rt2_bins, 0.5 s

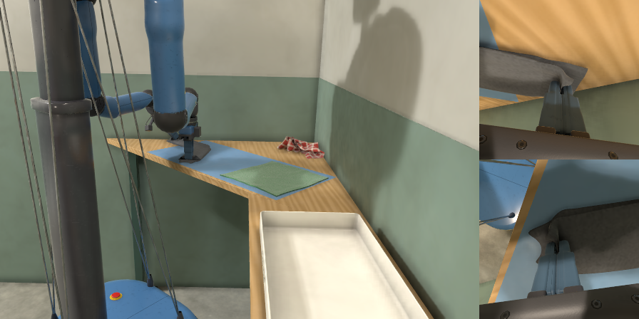R 358 8 822, 0 0 -100, 85 52 0, 4. L 522 287 828, 57 -5 -82, 8 100 0, 3. Base. Camera -634 -1099 1241, 73 62 -28, 65 -76 2

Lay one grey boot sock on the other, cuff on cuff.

0 128 128 128 128 128 128 193 128 128 128 128 128 128 193 128 128 128
